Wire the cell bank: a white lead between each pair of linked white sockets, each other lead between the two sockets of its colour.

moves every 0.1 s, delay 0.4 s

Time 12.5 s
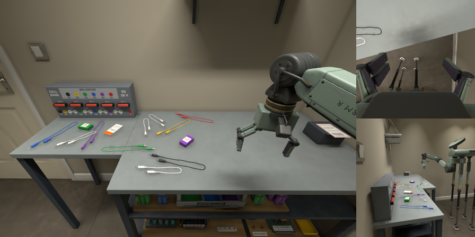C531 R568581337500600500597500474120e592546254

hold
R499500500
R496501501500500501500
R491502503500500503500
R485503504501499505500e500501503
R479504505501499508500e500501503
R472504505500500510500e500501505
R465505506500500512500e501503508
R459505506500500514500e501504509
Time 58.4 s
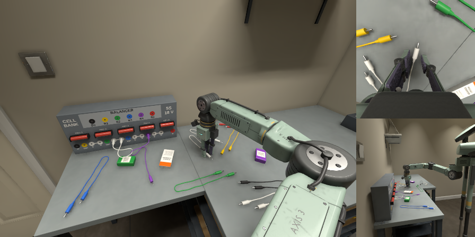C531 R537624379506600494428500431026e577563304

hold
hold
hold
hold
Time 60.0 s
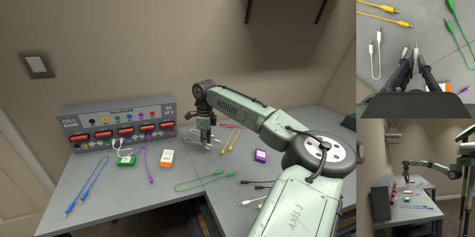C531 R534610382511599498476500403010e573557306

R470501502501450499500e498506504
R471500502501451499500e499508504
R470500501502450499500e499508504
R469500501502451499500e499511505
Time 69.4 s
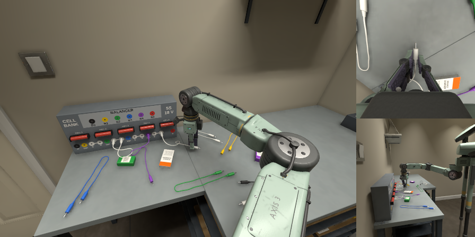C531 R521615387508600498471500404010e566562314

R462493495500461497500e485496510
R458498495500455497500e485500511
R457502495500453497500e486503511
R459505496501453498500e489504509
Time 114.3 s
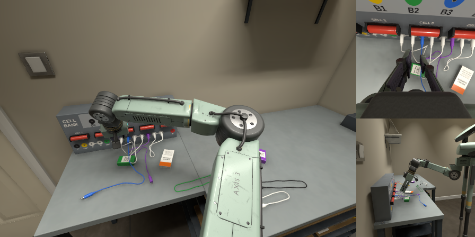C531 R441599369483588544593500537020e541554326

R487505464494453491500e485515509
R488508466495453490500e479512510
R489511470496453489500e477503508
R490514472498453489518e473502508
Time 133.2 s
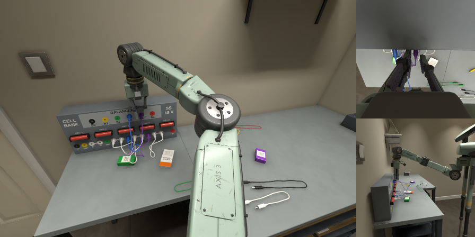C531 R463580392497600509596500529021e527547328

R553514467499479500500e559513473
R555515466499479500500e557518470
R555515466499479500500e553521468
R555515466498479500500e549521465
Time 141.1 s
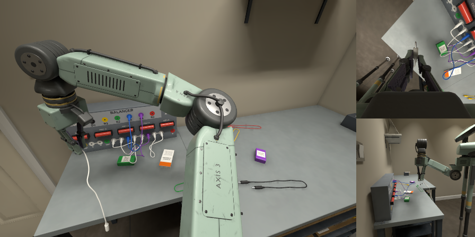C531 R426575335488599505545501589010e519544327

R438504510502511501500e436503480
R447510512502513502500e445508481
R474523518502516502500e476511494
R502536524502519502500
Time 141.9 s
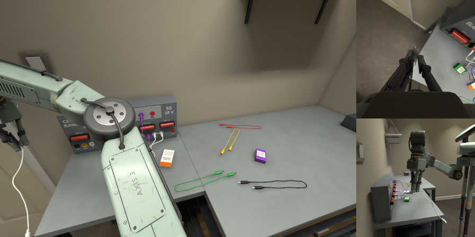C531 R378580342489599511572500569010e469546318

R542538521501516500500
R536534520501514500500
R522525518500509500500
R511518517500505500500
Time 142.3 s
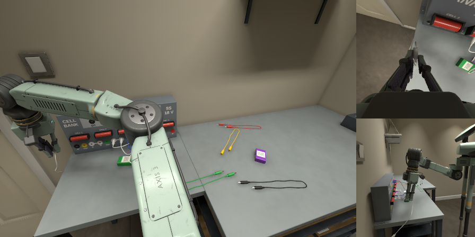C531 R394599354491598518590500544010e490552329

R502512515
R499507513
R498503507
R500501503e498497499
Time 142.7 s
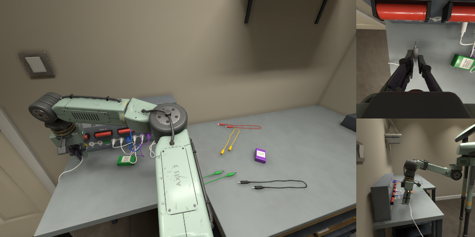C531 R406611361494598520596500529010e499556332

R500500500
hold
hold
hold
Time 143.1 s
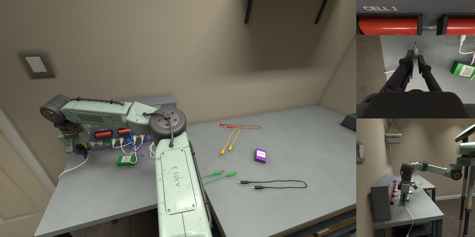C531 R407615367494598520596500527010e498558332

R498500509
R495500518500499500500
R495501520
R496501516501500500500
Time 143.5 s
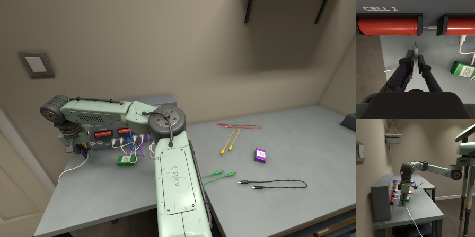C531 R407615367494598520596500527010e498557332

R498498510504500501500
R499497505508500502500
R499497504513500503500
R499497504516500504500e516486498
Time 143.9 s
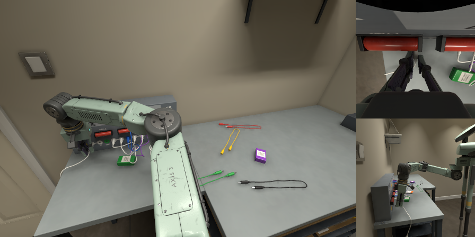C531 R405615373494598519596500528010e494560332

R500499504516500505500
R500500504514500505500
R499500507509500503500
R498500510505500501500
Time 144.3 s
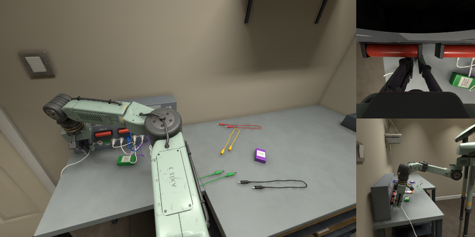C531 R404615374492596528596499528011e496558332

R497500512
R497500512
hold
R499501507
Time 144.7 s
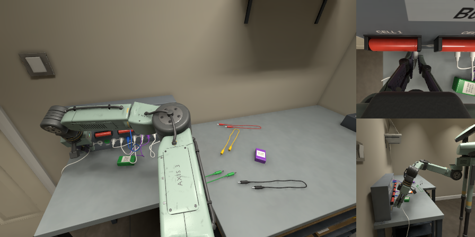C531 R404615375487588545596500528010e501555332

R500501505
R500501502
R500500501
R500500500
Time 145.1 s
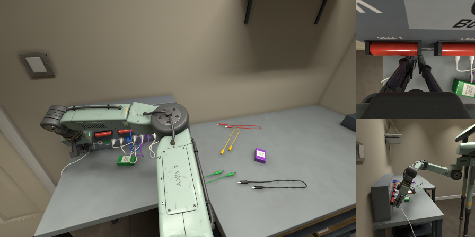C531 R404615376488588545596499528010e500555332

hold
hold
hold
hold
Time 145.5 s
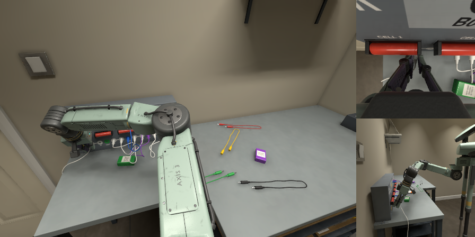C531 R404615376487588546596499528010e501555332

hold
hold
hold
hold
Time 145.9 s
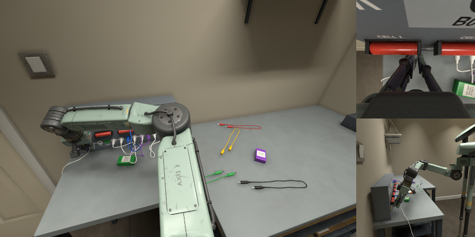C531 R404615376487588547596500528010e501555332

hold
hold
hold
hold
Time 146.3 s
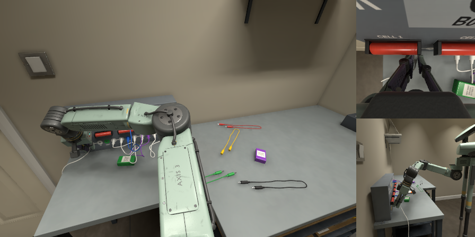C531 R404615376487588547596500528010e501555332

hold
hold
hold
hold
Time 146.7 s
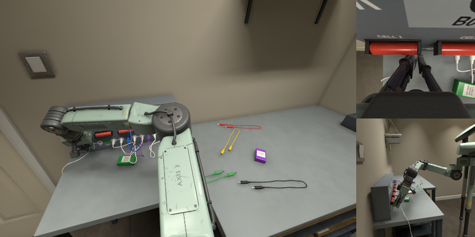C531 R404615376487588547596500528010e501555332

hold
hold
hold
hold
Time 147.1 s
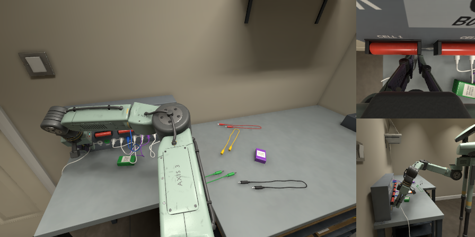C531 R404615376487587547596500528010e501555332

hold
hold
hold
hold
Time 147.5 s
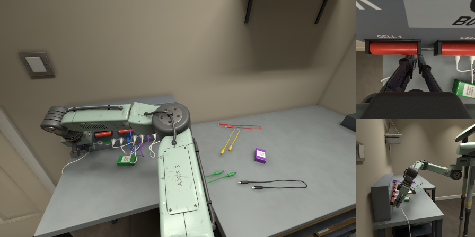C531 R404615376487587547596500528010e501555332

hold
hold
hold
hold
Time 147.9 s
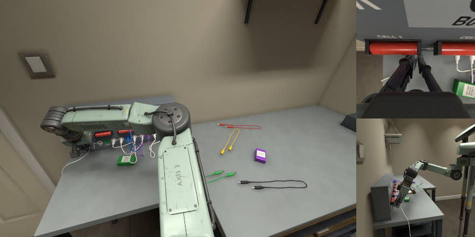C531 R404615376487587547596500528010e501555332

hold
hold
hold
hold
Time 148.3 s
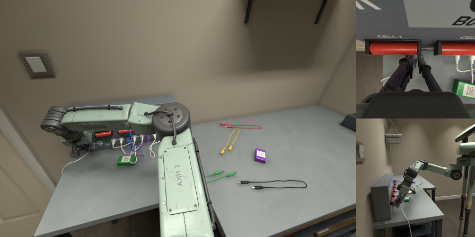C531 R404615376487587547596500528010e501555332

hold
hold
hold
hold
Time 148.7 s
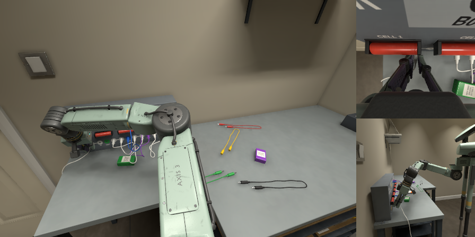C531 R404615376487587547596500528010e501555332

hold
hold
hold
hold
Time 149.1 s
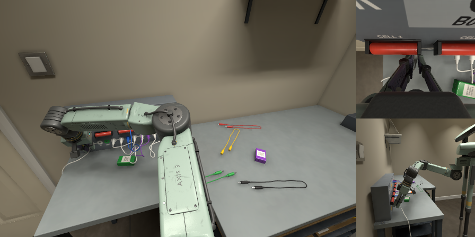C531 R404615376487587547596500528010e501555332

R500500500500500500510
hold
hold
hold
R501499499
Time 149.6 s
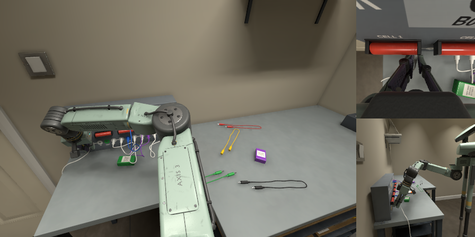C531 R404615376487587547596500528010e501555332

R501494495
R502488489499498500500
R503482480498494500500e512495499
R503482472497487499500e516506503
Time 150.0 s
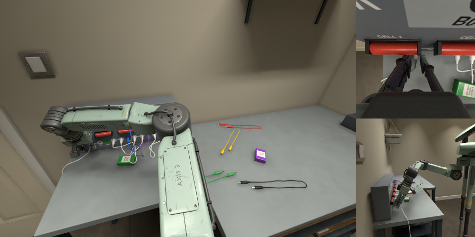C531 R404615376487587547596500528021e501555332

R501488464494475497500e518516506
R498496461491465495500e515515505
R497499459490460493500
R494499460491458491500
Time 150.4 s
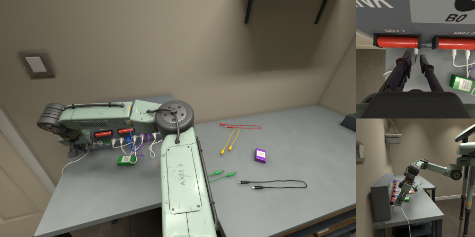C531 R405610371485588545595500531021e504553331

R487499466493456490500e482509502
R479500477494455489500e466506500
R473500492496455488500
R471500505498456487500e440503492
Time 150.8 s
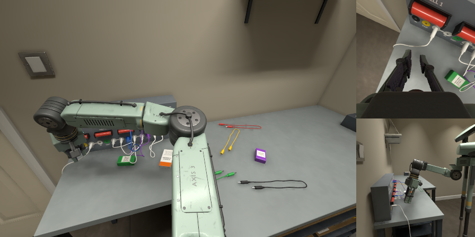C531 R405607355475593526572500570021e510559333

R473500517500458488500e439498486
R476500524502461490510e443496481
R481503523503468492500
R487507517504477494500
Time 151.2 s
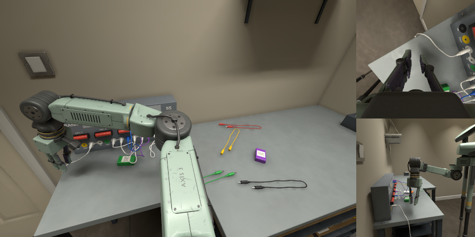C531 R397606346481598503514499599021e497562333

R493511510503487497500
R498512504
R500508502
hold
